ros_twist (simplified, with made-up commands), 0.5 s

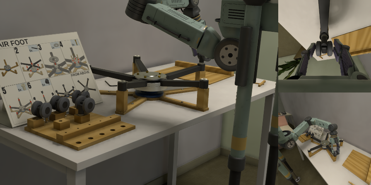R 568 -354 169, -12 -35 -93, 94 -33 1, 55. Base. Camera -487 1323 513, 62 -74 -26, -76 -65 3

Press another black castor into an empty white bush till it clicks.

twist: {linear: {x: 0.021, y: 0.185, z: 0.048}, angular: {x: 0.02, y: 0.00, z: 0.08}}
gripper: {position: 0.064}
cmd_vel: {linear: {x: 0.000, y: 0.000}, angular: {z: 0.000}}
